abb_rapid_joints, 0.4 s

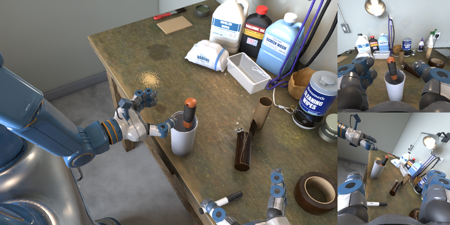R joints 52 35 13 93 55 86 -71, 461 -312 272, 35 93 -7, 86 -29 41, 115, tips 0 -72 116, 15 70 117, -15 70 117. L joints -77 60 -34 141 52 -73 100, 436 -20 241, 100 4 -4, 4 -100 1, 70, tips 0 48 115, 15 -45 116, -15 -45 116. Torso joints 277. Camera 223 -433 779, 33 56 -76, 87 -50 0
T_ROB_R: MoveAbsJ [52.1,35.0,13.3,93.4,54.7,86.1,-71.0], vmax, fine, tool0;
T_ROB_R: g_MoveTo 114.6;
T_ROB_R: Set_thumb [0.0,-71.6,115.8];
T_ROB_R: Set_index [15.3,70.4,117.4];
T_ROB_R: Set_middle [-15.3,70.4,117.4];
T_ROB_L: MoveAbsJ [-76.9,59.9,-34.1,140.8,52.2,-72.7,99.9], vmax, fine, tool0;
T_ROB_L: g_MoveTo 69.9;
T_ROB_L: Set_thumb [0.0,47.5,114.8];
T_ROB_L: Set_index [15.1,-44.8,115.9];
T_ROB_L: Set_middle [-15.2,-45.1,116.1];
Set_torso [276.7];

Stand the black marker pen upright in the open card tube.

T_ROB_R: MoveAbsJ [52.1,35.0,13.3,93.4,54.7,86.1,-70.9], vmax, fine, tool0;
T_ROB_L: MoveAbsJ [-83.4,49.9,-32.6,146.4,58.2,-72.9,92.5], vmax, fine, tool0;
T_ROB_L: g_MoveTo 79.8;
T_ROB_L: Set_thumb [0.0,52.5,116.6];
T_ROB_L: Set_index [15.1,-51.0,117.3];
T_ROB_L: Set_middle [-15.2,-50.9,117.6];
